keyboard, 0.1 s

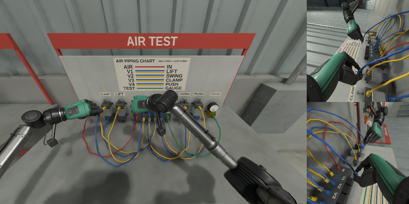R -61 317 419, 0 65 76, -100 1 -1, 2, tips 14 33 124, 16 56 126, 7 45 63, -10 43 56, -22 41 51. L -283 335 423, 31 57 76, -88 47 0, 3, tips 15 -34 124, 16 -58 125, 7 -45 63, -10 -43 56, -22 -42 51. Base. Head 0 30. Camera 1395, 0 54 84, 100 0 0

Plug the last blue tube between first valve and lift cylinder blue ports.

R> f12 w9 x2 index 0 1 0 L> d3 f20 w5 x3 thumb 0 -2 0 index 0 2 -1
